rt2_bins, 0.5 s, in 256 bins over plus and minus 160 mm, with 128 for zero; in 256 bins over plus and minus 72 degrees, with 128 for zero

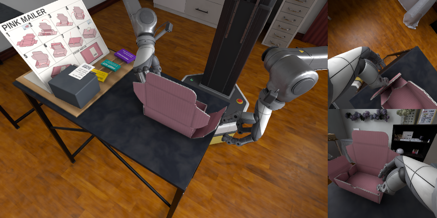R 628 -88 814, 10 58 -81, 99 6 16, 19, tips 16 33 135, 26 69 136, 7 67 135, -11 43 72. L 659 174 805, 18 -75 -64, -22 -67 71, 34, tips 14 -26 134, 25 -76 135, 7 -76 135, -11 -44 71. Base. Camera 1060 160 1308, -57 -28 -78, -52 85 7

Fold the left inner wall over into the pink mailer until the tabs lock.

0 128 128 128 128 128 128 199 128 128 127 128 128 128 128 130 128 128 128 128 126 78 140 157 124 137 152 128 128 128 128 128 128 128 128 128 128 128 128 128 128 128
